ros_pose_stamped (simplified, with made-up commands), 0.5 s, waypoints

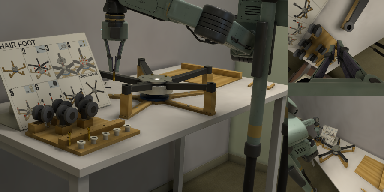R 513 381 196, 1 1 -100, -68 -73 -1, 6. Base. Camera -558 1474 513, 63 -73 -26, -75 -66 3
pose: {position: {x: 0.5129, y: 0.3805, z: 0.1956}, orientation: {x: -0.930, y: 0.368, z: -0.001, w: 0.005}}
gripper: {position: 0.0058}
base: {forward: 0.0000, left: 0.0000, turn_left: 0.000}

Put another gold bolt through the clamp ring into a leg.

pose: {position: {x: 0.5919, y: 0.1966, z: 0.2028}, orientation: {x: -0.906, y: 0.424, z: -0.004, w: 0.000}}
gripper: {position: 0.0045}
base: {forward: 0.0000, left: -0.0001, turn_left: 0.000}
